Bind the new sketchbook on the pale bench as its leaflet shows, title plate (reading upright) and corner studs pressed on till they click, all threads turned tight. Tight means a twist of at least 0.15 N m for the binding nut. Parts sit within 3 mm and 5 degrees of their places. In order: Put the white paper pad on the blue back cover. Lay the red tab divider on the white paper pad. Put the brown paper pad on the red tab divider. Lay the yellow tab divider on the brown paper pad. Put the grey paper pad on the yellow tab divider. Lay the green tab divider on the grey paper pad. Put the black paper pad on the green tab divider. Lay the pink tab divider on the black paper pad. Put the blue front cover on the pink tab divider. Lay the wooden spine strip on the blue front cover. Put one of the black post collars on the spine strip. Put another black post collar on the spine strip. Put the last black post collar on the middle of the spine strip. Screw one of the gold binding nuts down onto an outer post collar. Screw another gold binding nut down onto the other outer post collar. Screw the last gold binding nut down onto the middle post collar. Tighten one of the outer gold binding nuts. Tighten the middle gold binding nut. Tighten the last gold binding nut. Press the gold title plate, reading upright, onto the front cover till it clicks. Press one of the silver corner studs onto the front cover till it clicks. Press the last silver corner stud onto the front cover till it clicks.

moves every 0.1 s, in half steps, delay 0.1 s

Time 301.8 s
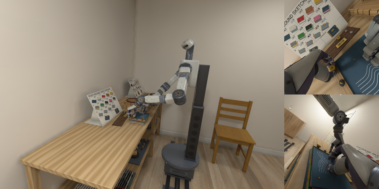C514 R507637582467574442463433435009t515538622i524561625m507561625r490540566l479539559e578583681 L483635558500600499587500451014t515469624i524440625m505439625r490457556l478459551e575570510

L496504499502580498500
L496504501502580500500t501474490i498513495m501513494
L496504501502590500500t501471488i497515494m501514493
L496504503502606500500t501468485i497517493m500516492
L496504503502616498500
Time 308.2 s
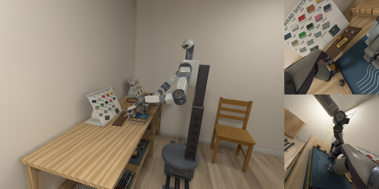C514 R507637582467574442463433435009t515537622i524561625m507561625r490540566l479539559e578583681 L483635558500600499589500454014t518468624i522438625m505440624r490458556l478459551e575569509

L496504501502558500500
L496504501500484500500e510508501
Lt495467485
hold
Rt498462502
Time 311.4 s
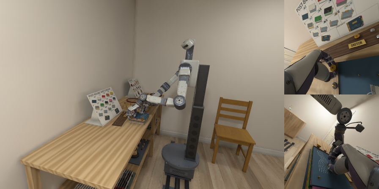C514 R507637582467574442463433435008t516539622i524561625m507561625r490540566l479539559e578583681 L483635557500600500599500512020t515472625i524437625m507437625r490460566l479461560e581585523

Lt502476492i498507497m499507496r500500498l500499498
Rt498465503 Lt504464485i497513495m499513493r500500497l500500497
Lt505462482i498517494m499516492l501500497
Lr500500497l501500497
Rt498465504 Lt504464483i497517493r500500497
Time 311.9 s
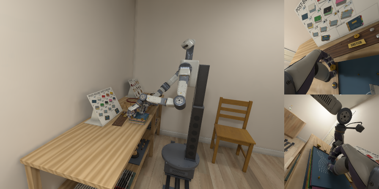C514 R507637582467574442463433435009t516538622i524561625m507561625r490540566l479539559e578583681 L483635557500600500599500512015t515468624i524438625m506439624r490460563l479461557e581585522

Ll500500498
Rt498466504 Lr500500497l500500498
hold
Rt498467504 L494502499500510500500r500499497l500499498
L492502499500520500500
L494502499500528500500
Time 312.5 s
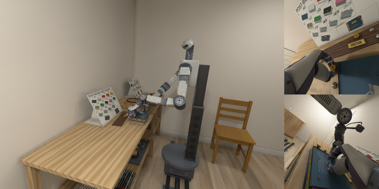C514 R507637582467574442463433435009t516537622i524561625m507561625r490540566l479539559e578583681 L483635557500600500600500510014t515468624i524438624m506439624r491460559l479460553e581584522

Rt498468504 L494502499502530500500r499499499l500499499
L494502499502530500500
L494502501500530500500
L494502501500530500500t500463482r500499499l500499499
L494502501500530500500
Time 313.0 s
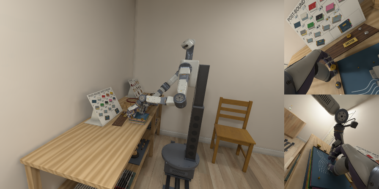C514 R507637582467574442463433435009t515538622i524561625m507561625r490540566l479539559e578583681 L483635557500600500599500486014t519469624i523438625m506441624r490459557l478459552e579578515

Rt499469504 L494502501502530500500
L494502501502532500500
L494502501502530500500t498464482m499513493r500499499
Rt499470505 L494502501500530500500
L496502501500530500500
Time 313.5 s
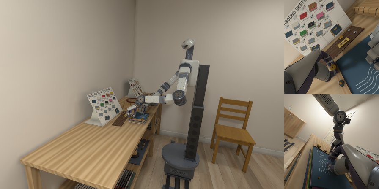C514 R507637582467574442463433435009t515538621i524561625m507561625r490540566l479539559e578583681 L482635557500600500592500462014t518468624i523438625m506441624r490458556l478458551e576571510

L494502501500528500500
L494502501502520500500t498465483i498518493
hold
Rt499468504
Rt499467504 Lt497465483m501514493
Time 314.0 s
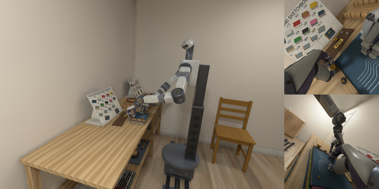C514 R507637582467575442463433435008t516539622i524561625m507561625r490540566l479539559e578583682 L483635557500600500584500445013t518468624i524438624m505441624r490457556l478458551e573567508

hold
Rt499466504 L494502501500500500500
hold
Rt498465504 L496502501500498500500t497480492i498509497m499508496
Lt500498500i500501500m500501500
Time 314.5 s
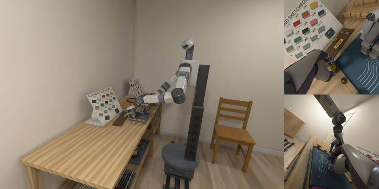C514 R507637582467574442463433435008t516539622i524561625m507561625r490540566l479539559e578583681 L482635557500600500584500446014t517468624i525438624m507440624r490457556l478458551e573567508

Lt500502500i500498500m500498500
Rt498464503 Lt500503500i500496500m500496500
Lt500503500i500496500
Rt498463503 Lt500502500m500498500
Li500501500
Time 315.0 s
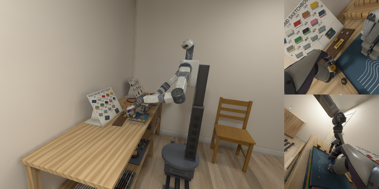C514 R507637582467574442463433435009t516538622i524561625m507561625r490540566l479539559e578583681 L482635557500600500584500446022t517472624i525435625m506436624r490457556l478458551e573567508

Lt499501500i499501500m500499500r500501504l500501503
Li499500500m500498500r500501503
Lr500502507l501502506
Rt498463503 Lt499500500i499499501m500499501r500501504l500501503
L496504499500496498500i499499501m500499501l500500503
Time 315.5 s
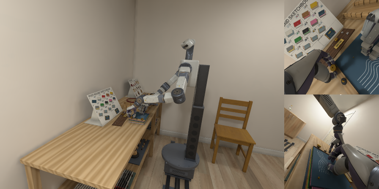C514 R507637582467574442463433435009t515538622i524561625m507561625r490540566l479539559e578583681 L482635557500600500584500446024t516473624i524434625m506434625r490459561l478460555e573567508

L496504501500472498500r500500502l500500502
L496504501500442500500r500500502e530548528
L496504501500420500500r500500502
L496502499500400500500r500500502l501500501
L493502497500388500500t500496500i500506500m500505500l501501502
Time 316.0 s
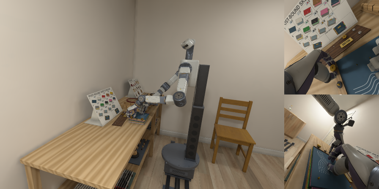C514 R507637582467574442463433435009t515537622i524561625m507561625r490540566l479539559e578583681 L482635558501600500599499483025t515474624i523433626m506433625r490459564l478460558e577574513

L496502499498416500500
L496502499498458500500t500499501i500506500m500505500
Lt500501500i500504500m500506500
Lt500494499i500504499m500503499
Lt502478493i498510496m500508496r500500498l500500498
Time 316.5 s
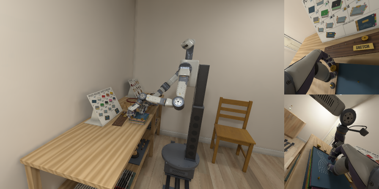C514 R507637582467574442463433435009t515537622i524561625m507561625r490540566l479539559e578583681 L482635557500600500595500531019t515473625i524439626m506439626r490459566l479461560e580588528

Lt504465485i497517493m499513492r500500497
Lt505461481i497519491m499516491l501500497
Li497520492m499516492r500500497l501499497
Lt504463483r500500497
Li494519492l500500498
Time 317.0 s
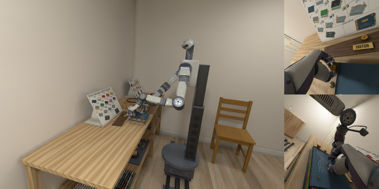C514 R507637582467574442463433435009t515537622i524561625m507561625r490540566l479539559e578583681 L483635557500600500595500530012t516469624i527441625m505441624r490459562l479460556e581588528

Lr500500497l500500498
hold
Lt505463482r500499497l500499498
L493502497500506500500
L493502497500516500500
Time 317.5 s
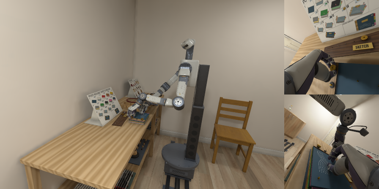C514 R507637582467574442463433435009t515537622i524561625m507561625r490540566l479539559e578583681 L482635558500600500595500530013t515469624i524440625m504441624r491459558l479460553e581588528

L493502497500524500500i496520491r499499498l500499498
L493502497500528500500
L494502499500530500500
L494502499500530500500
L494502499500532500500t501463482i494520491m501512494r500499500
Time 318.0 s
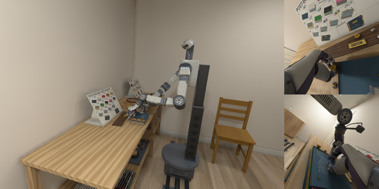C514 R507637582467574442463433435009t515537622i524561625m507561625r490540566l479539559e578583681 L482635557500600500600500510012t518469624i526441625m504443624r490458556l478459551e581584522

L494502499500532500500
L494502499502528500500
L494502501502520500500
L494502501500514500500
L494502501500510500500t499463482i492521491
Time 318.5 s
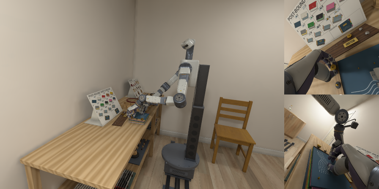C514 R507637582467574442463433435009t515537622i524561625m507561625r490540566l479539559e578583681 L482635557500600500599500489012t519469624i528441625m505442624r490457556l478459551e579578516

L494502501500510500500
L494502501502510500500
L494502499500514500500
L494502499500522500500t503463482i489519490m500514493
L494502499500528500500
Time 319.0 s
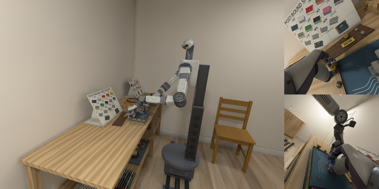C514 R507637582467574442463433435009t515537622i524561625m507561625r490540566l479539559e578583681 L482635557500600500598500479011t515469624i530445625m506441624r490457556l478459551e578576514

L494502499500530500500
L493502497500524500500
hold
hold
Rt499464503 L496502499500502500500
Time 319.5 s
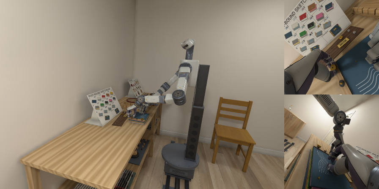C514 R507637582467574442463433435009t515537622i524561625m507561625r490540566l479539559e578583681 L482635557500600500593500462013t518469624i524440626m506442624r490457556l478459551e575571510

hold
Lt500463482i496523490m500513494
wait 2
Lt499469487i500521492m500510496
Lt499488496i503510497m500503498
Rt498465503 Lt500501500i501500500m500499500
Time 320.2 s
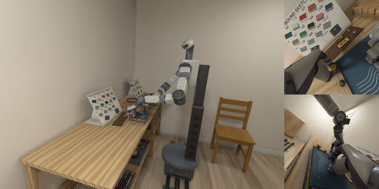C514 R507637582467574442463433435009t515537622i524561625m507561625r490540566l479539559e578583681 L482635557500600500593500462014t518469624i518438626m506442624r490457556l478459551e575570510

Lt500503500i501498500m500496500
Rt498465504 Lt499504500i500496500m500495500
Lt498504500i501495499m500492500r500502503l501502502
Rt499466504 Lt497502500i502497499m500493500r500502506l500502505
Lt498500500i503499499m500496500r500502506l501502505
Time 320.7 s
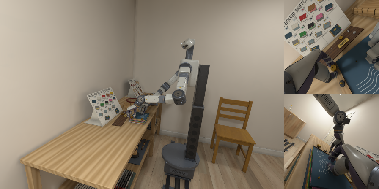C514 R507637582467574442463433435009t515537622i524561625m507561625r490540566l479539559e578583681 L482635557500600500592500462024t518474624i520433626m506436625r490458557l478459551e575570510

Lt498499500i503501500m500499501r500500503l500500503
Lr500500502l500500502
Lt499499500r500500502l500500502
Lr500501503
Lr500500502l501500502
Lr500500502
L498504500502484498500
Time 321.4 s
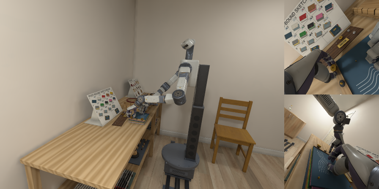C514 R507637582467574442463433435009t516538622i524561625m507561625r490540566l479539559e578583681 L482635557500600500592500462026t515474624i524433626m506433626r490460565l478461558e575570510

L498504500502448498500l500500501
Rt498466504 L498506500500416498500
L496504499500400500500
L494502499498398502500
L494502499498398500500
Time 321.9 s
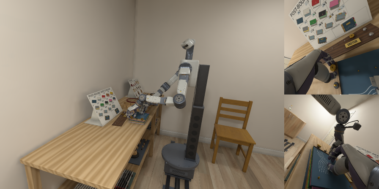C514 R507637582467574442463433435009t516538622i524561625m507561625r490540566l479539559e578583681 L482636558501600501600499507026t515474624i524433626m506433626r490460566l479461560e580583520

L496502499498414500500t500495500i500505500m500505500
L496502499498450500500
Lt500495500i500506500m500506500
Rt498465503 Lt500501500i500506500m500506500
Li500502500m500506500
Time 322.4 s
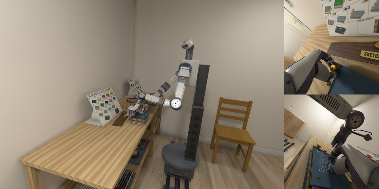C514 R507637582467574442463433435008t516538622i524561625m507561625r490540566l479539559e578583681 L482635558499600500580500560019t514472625i524437626m506437626r490460566l479461560e579594538

Lt501493499i499504499m500503499
Rt498465504 Lt502476493i498510496m500507496r500500498l500500498
Lt504464485i497516493m499513492r500500497l501500497
Lt504464484i497517493m499514492
Lt505464484i497518493m500515492r500500497l501499497
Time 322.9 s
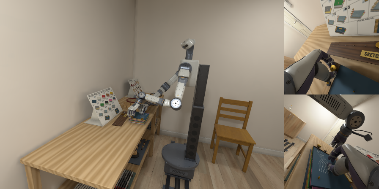C514 R507637582467574442463433435009t515538622i524561625m507561625r490540566l479539559e578583681 L482635558500600500580500559015t514471625i524440625m506441625r490460564l479461558e578594538

Rt499466504 Lt505462482i497520492m500517491r500500497
Lt506461482l501500498
Lt505461481r500500497l500500498
Ll500500498
L495502497500510500500
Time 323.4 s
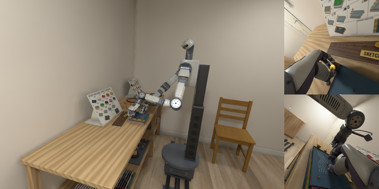C514 R507637582467574442463433435009t516538622i524561625m507561625r490540566l479539559e578583681 L482635558500600500580500559011t514469624i526442625m502442624r490460560l479460554e579594538

L495502495500520500500r500499498l500499498
L495502495500528500500
L493502495500530498500
L493502495500530498500i493519492r499499499l500499499e502480461
Rt499467504 L493502497500530500500
